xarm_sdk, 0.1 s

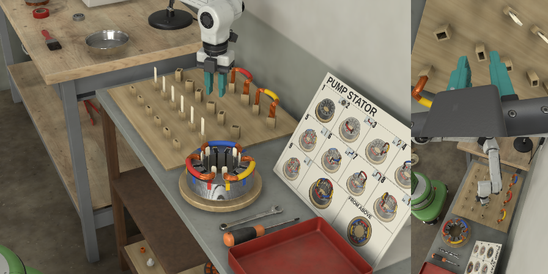R 724 -165 142, 0 -1 -100, -57 82 -1, 28. Base. Camera -131 -1470 1007, 44 71 -55, 84 -54 -1
arm.set_servo_cartesian([723.7, -164.8, 141.7, -179.6, 0.0, -145.4])
arm.set_gripper_position(252)
base.move(0.0, 0.0, 0.0)

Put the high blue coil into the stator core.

arm.set_servo_cartesian([765.4, -111.4, 140.3, -179.7, 0.0, -134.4])
